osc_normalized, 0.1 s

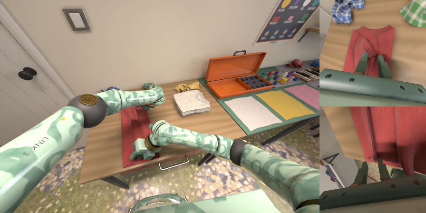R 324 76 827, -9 62 -78, 11 -77 -63, 27. L 626 50 845, 46 46 -76, 12 -88 -46, 26. Base. Head -8 48. Camera 154 -11 1348, 66 -9 -74, -14 -99 0

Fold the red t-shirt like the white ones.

[0.010, -0.033, 0.044, -0.057, -0.009, -0.002, 0.52, -0.036, 0.018, 0.052, -0.065, 0.010, 0.010, 0.52, 0.000, 0.000, 0.000, 0.000, 0.000]
